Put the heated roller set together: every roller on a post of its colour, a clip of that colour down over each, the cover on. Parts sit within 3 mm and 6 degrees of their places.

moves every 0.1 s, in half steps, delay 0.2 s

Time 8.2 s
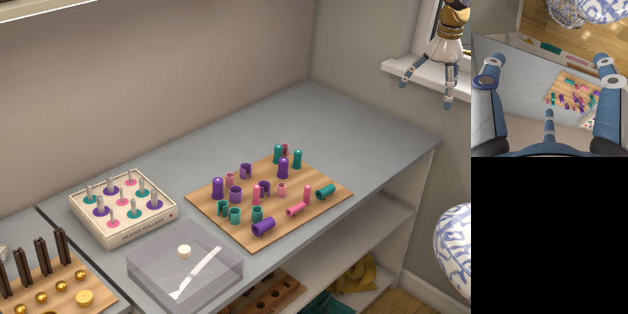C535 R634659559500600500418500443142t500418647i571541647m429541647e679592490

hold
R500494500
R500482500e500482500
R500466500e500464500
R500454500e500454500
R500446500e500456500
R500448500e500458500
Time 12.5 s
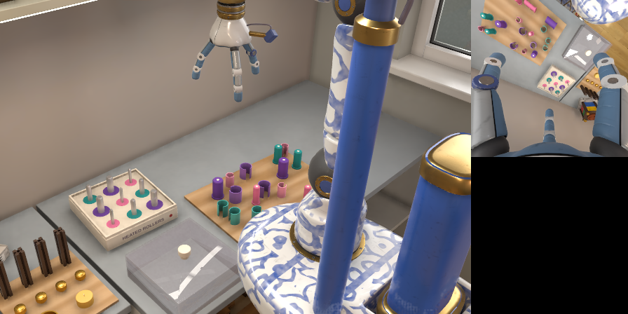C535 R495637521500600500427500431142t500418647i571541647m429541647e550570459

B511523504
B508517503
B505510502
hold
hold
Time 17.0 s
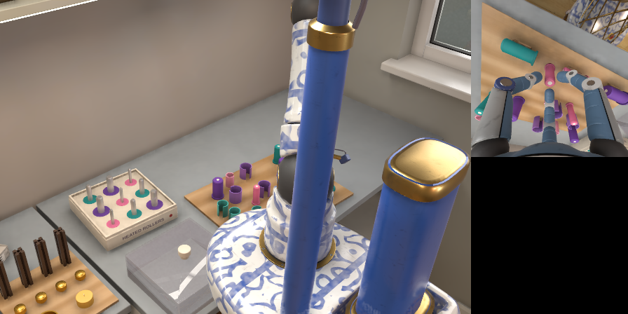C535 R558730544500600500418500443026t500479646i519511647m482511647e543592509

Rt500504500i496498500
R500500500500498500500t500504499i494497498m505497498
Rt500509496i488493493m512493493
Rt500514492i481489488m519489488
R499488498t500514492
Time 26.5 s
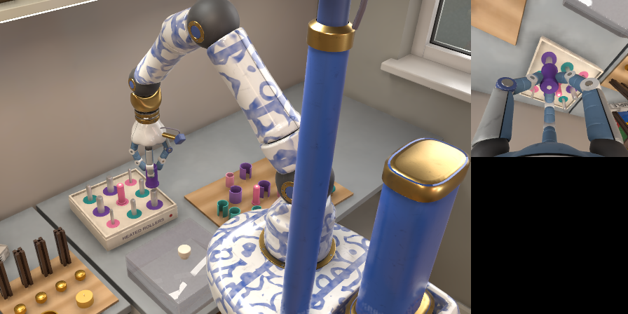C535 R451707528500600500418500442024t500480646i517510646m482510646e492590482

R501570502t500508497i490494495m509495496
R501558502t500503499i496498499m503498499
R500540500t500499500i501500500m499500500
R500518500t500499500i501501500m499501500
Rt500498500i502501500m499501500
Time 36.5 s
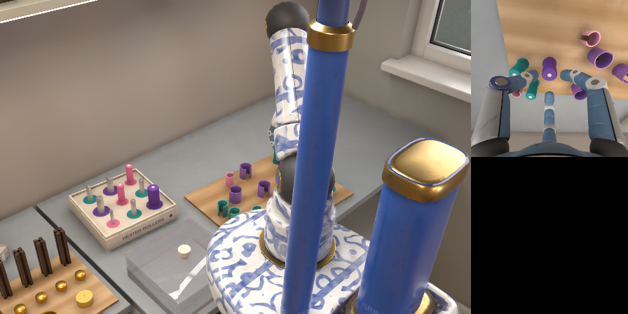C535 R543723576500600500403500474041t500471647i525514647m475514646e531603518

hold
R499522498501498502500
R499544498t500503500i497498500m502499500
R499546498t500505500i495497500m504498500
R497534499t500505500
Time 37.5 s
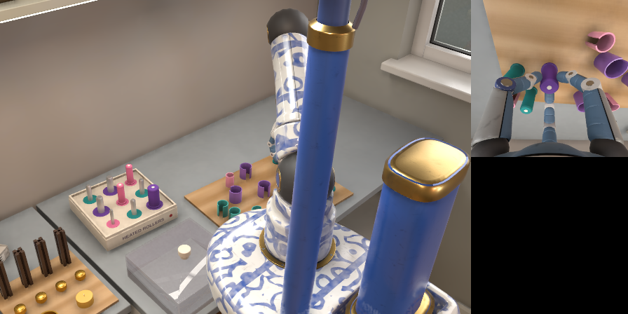C535 R543732576499600500404500473028t500478647i519511647m480511647e532608522

R497476499t500510495i486492492m512493494
R486452496499500498500t500511495i486492493m512493494
R458438488
R428438480m512493494e453458460
R401448475t500511496i486491493m513492494e442462457
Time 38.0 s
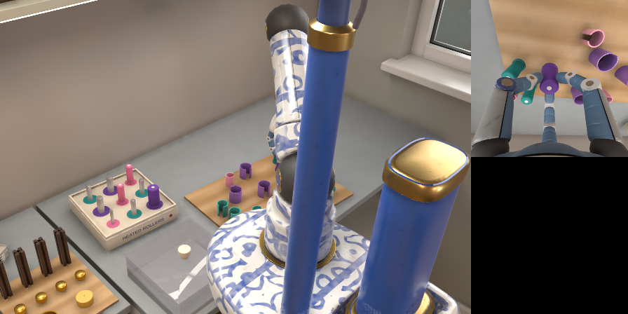C535 R541725576500600500404500473025t500480646i517510646m482511645e531604519

R384460469t500513494i484490491m515491492e440470457
R376470466t500511495i486491493m513492494e439478459
R371476467t500510496i486492494m512493495e441486463
R370482465e443492466
R371484467i486492493e443498466
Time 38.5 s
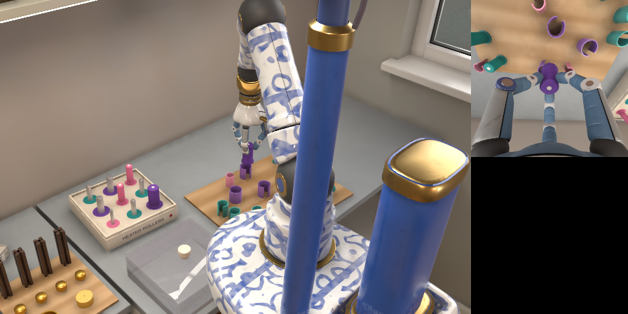C535 R512713568501600500404501473025t500480646i517510646m482510645e516595508

R370486465
R371486467
R371486467
R371484467
R370484465
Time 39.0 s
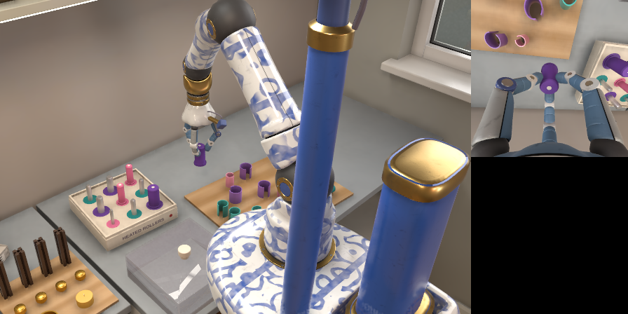C535 R477709559501600500404501473025t500479646i517510646m482510646e501595499

R373486466
R372484468501502502500m512493494e445530477
R370484468t500511495i486492492m513492493e443538478
R374488467i487492493m512493494e446544483
R382492470t500512495i485491492m514492493e450550490
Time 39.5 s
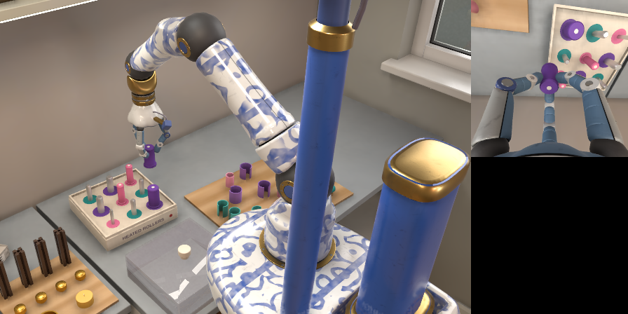C535 R439705549501600500403501474025t500479646i517510646m482510646e484603491

R410502477t500514494i483490491m516491492e460548496
R441510483t500515493i481489489m518490490e473538497
R471508494
Rt500510495i487492493m511493494
R500500500
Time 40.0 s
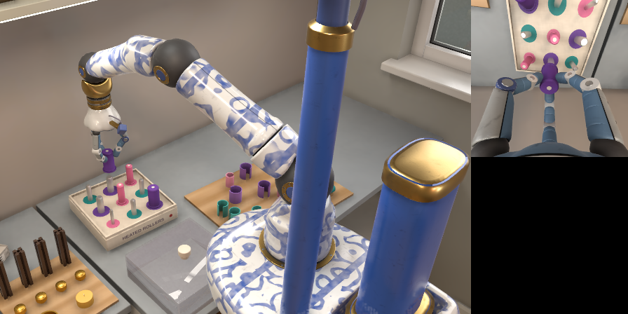C535 R418706543501600500403501474024t500480646i517510646m482510646e474614490

hold
R502504499
R503526501
R501550502502500499500
R501568502
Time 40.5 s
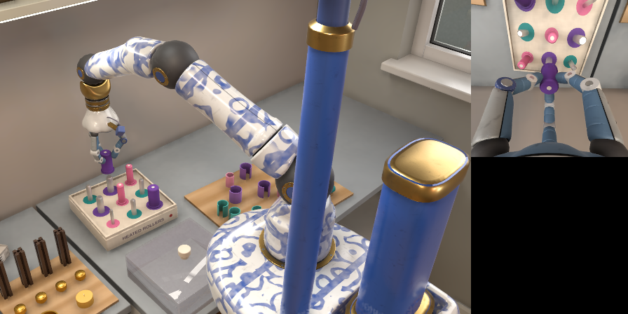C535 R418708543500600500403500474025t500479646i517510646m482510645e474615490

R500572500t500508497i490494495m509495496
R500560500t500503499i496498499m503498499
R500540500t500499500i501500500m499500500
R500520500t500499500i501501500m499501500
Rt500498500i501501500m498501500
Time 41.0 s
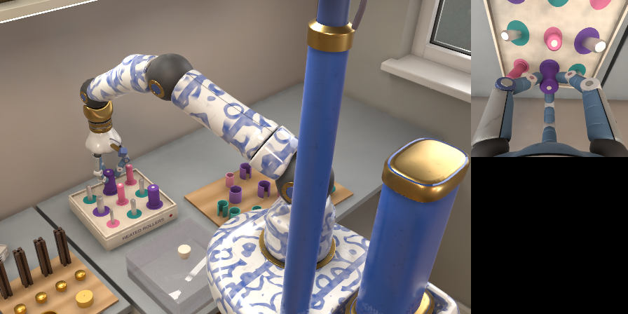C535 R418723543501600500403501474026t500479646i518510647m481510646e471622492

Rt500498500i502501500m498501500
Rt500494500i506504500m495503500
Rt500493500i507504500m494504500
Rm495503501
R500494500
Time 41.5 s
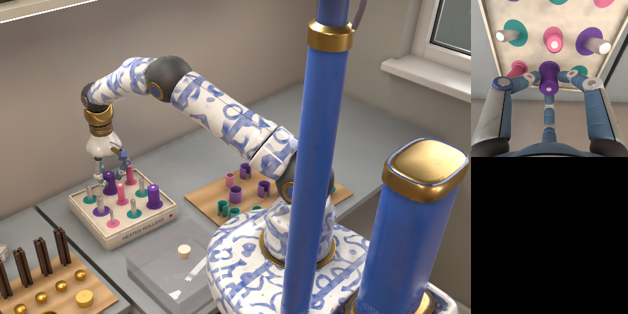C535 R419725543501600501403501474035t500474646i522513646m478512646e471623492

R500476500
R505456501t500502500i498499500m502499500
R527448510i497498499m503499499
R552452521t500507498i491494497m510495497
R581464536500502500500t500503500i498499500m502499500
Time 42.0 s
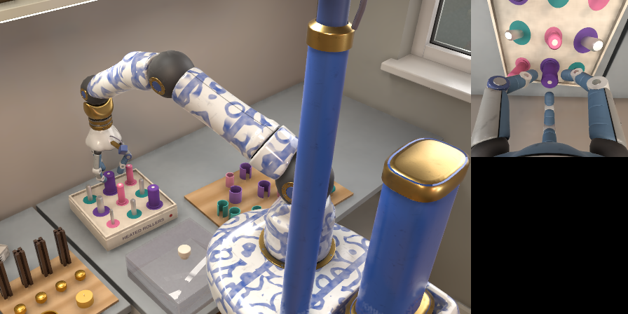C535 R421717544501600501403501474041t500471646i525514646m475514646e473618492

R604478543500504500500t500505499i494497498m506496498
R616492548500504500500t500499502i502502502m498501502e546458519
R616500548500504500500t500499501m498501501
R617506549499506498500
R617508549499506498500
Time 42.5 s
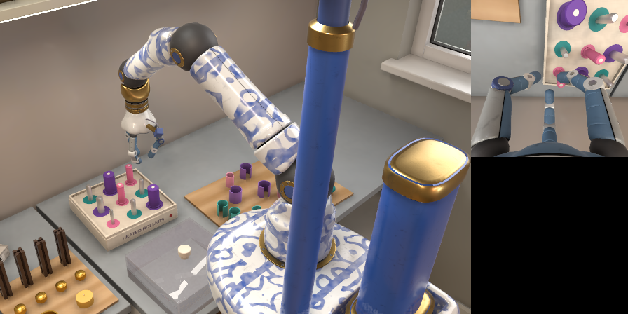C535 R444712554500600501403500476031t500475646i520512646m480512646e483607495

R617510549499506498500i501500500
R616508548500506500500
R616508548500506500500
R617510549
R616510550500504500500e546508535
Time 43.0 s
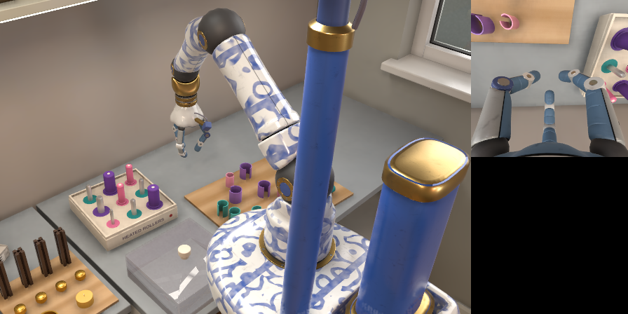C535 R475714567500600501402500482036t500474647i522513647m478513646e496602503

R616510550500506500500
R617508549499506498500
R617508549500506500500
R617510549500506500500
R617510549502506499500
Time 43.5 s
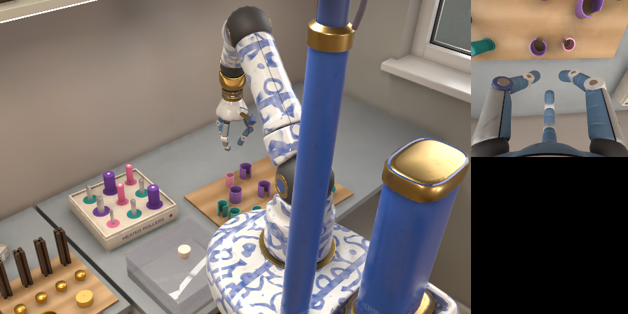C535 R506717580500600500401500486036t500474647i522513647m478513646e510604513

R615512549502504499500
R605514545500504500500
R580518534
R552520521
R524514509
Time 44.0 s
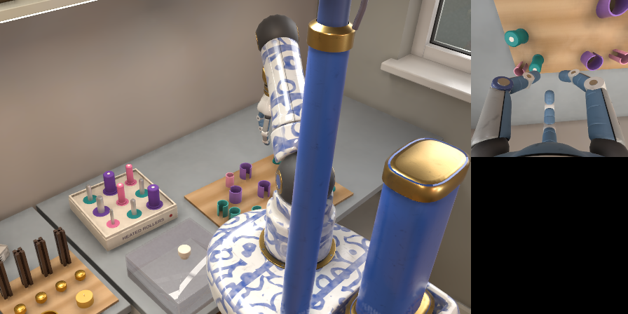C535 R537721593499600499400499491036t500474647i522513647m478513646e529613525

hold
hold
hold
R500522500501500497500
R499544498t500503500i497499500m502499500e488524512
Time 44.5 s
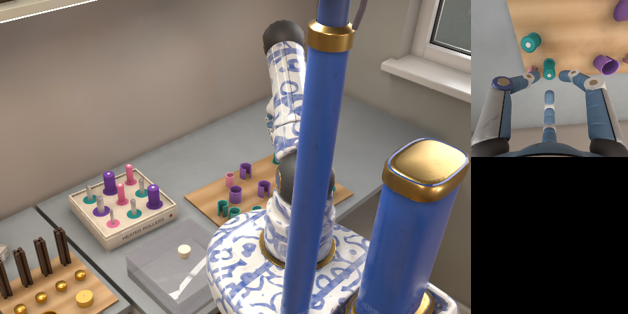C535 R540723595499600500400499491036t500474647i522513647m478513646e530615526

R498546501t500505500i496497500m504498500
R498532501t500505500i496497500
R500516500t500505500i496497500m504498500
Rt500505500i495498500m504498500
Ri496498500m504498500
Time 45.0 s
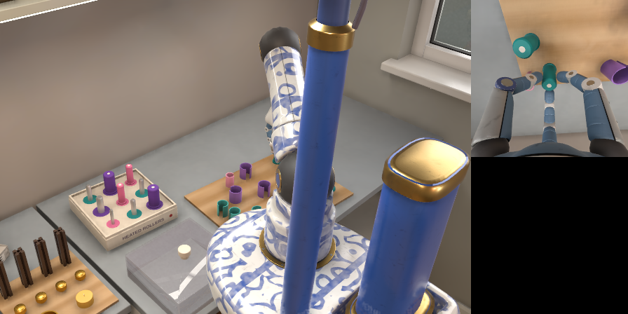C535 R540732595500600500400500491026t500479647i519510647m481511646e529621529

Rt500502499i497499499m502499499
R500496500t500506497i492495496m507495496
R496478498t500510495i487492492m512493493
R489456493t500511495i486491492m514492493
R467442483t500511495
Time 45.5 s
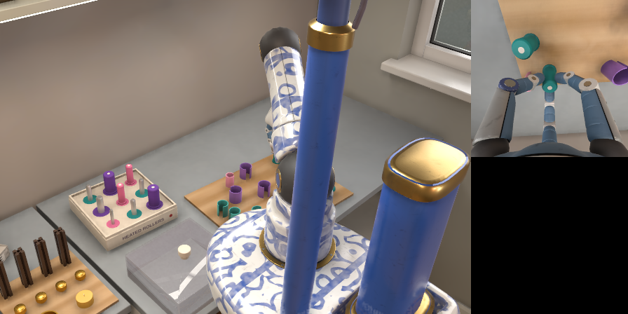C535 R540731594500600500400500491020t500482646i516509646m484509646e529620528

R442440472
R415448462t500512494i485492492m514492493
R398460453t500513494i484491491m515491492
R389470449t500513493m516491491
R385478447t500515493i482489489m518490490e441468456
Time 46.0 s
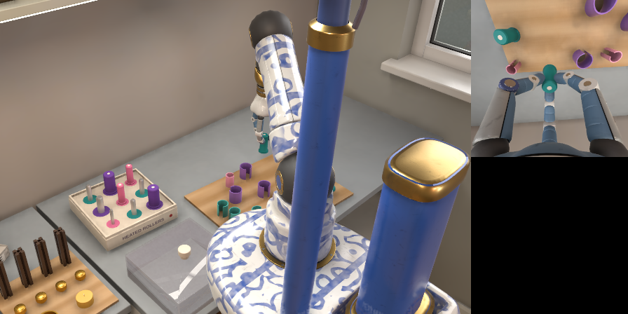C535 R525717588501600501400501491019t500483646i515508646m484509646e523609521

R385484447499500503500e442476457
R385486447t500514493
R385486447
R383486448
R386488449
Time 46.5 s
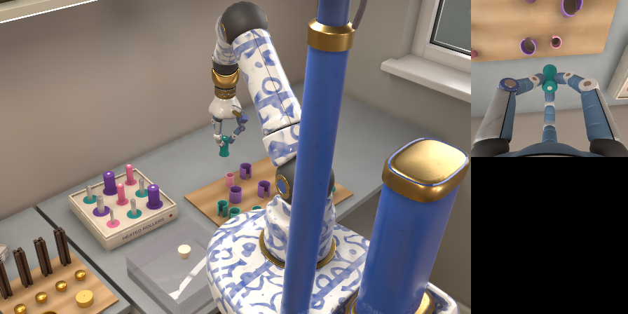C535 R492712572500600501400500491018t500483646i515508646m485509646e505599507

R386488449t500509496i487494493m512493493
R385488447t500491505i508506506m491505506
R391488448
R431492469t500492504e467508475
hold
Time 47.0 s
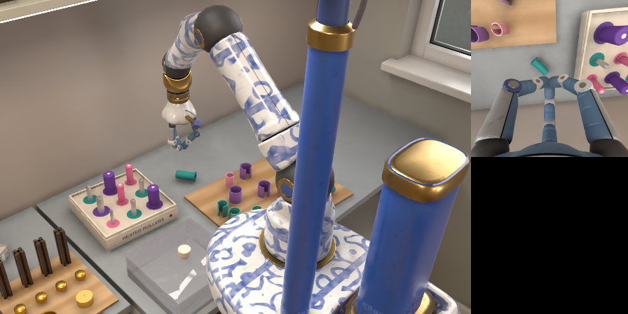C535 R461708558500600501400500491009t500486645i510505645m490506645e492599497

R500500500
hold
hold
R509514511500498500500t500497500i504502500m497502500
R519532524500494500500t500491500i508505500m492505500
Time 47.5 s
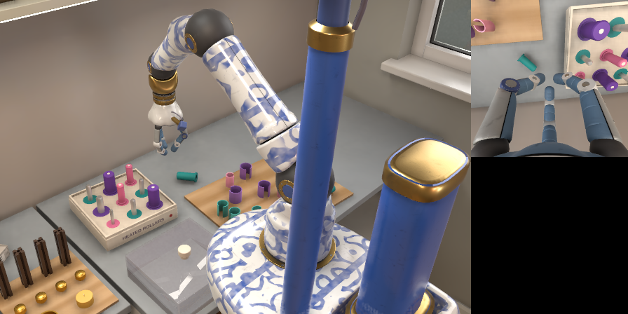C535 R458708557500600500400500491017t500483647i514508647m486508647e491600495

R528556539500486500500t500486500i513507500m488507500
R536570549500478500500t500484500i515509500m485508500
R540578553500476500500m489506500
R538576549500476500500
R528562535500482500500
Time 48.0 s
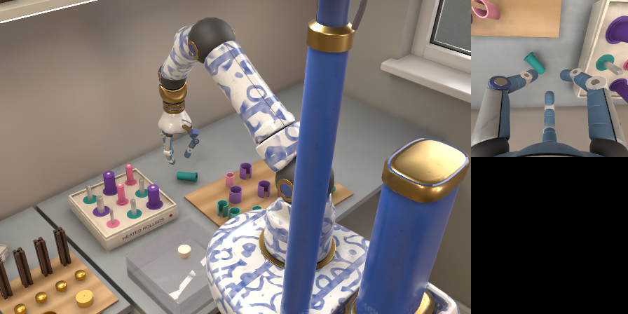C535 R466723567500600500403500477050t500466647i529517647m471516647e492610507

R515546521
R505524509503498501500
R501508502
R502500499
hold
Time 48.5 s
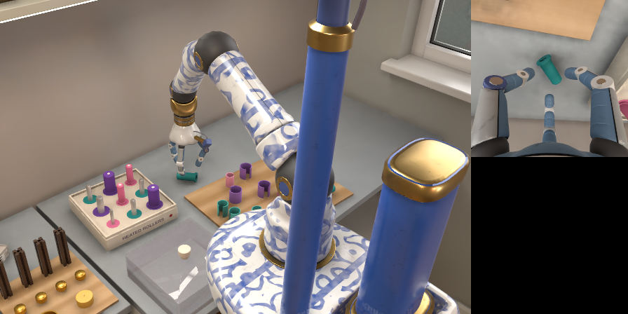C535 R470734572500600500405500469056t500464647i531518647m469518647e494618514

hold
hold
R501520502
R504540502t500503500i498499500m503499500
R503542501t500509500i493496500m508496500
R500530500t500512500i490494500m511494500
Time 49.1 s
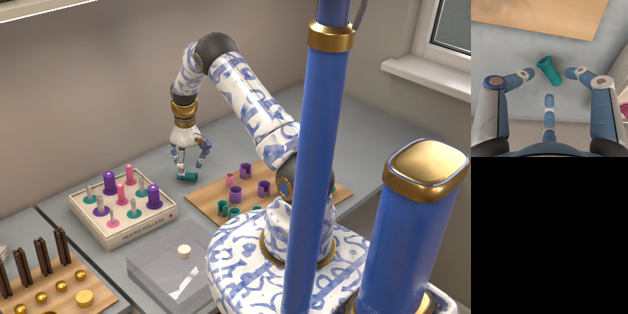C535 R470737572500600500405500469056t500464647i531518647m469518647e493619514

R500516500500500500500t500506500i490494500
Rt500505500i496497500m505497500
Rt500501500i499499500m501499500
Rt500508497i492496496m508495496
Rt500513494i484491492m516491492
